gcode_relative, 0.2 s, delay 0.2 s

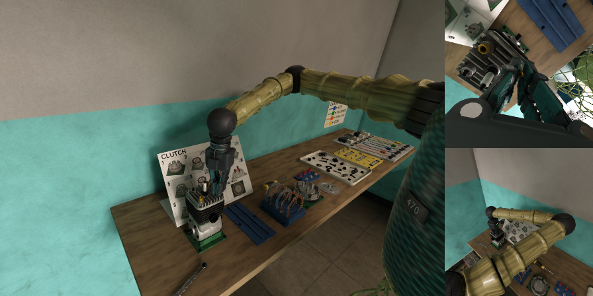R 592 -227 225, 0 0 -100, -98 21 0, 8. Base. Camera 453 347 642, 21 -89 -41, -97 -24 4

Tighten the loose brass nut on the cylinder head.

G91 G1 X0.0 Y0.0 Z0.0 A0.5 B0.0 C-22.0 S0.0
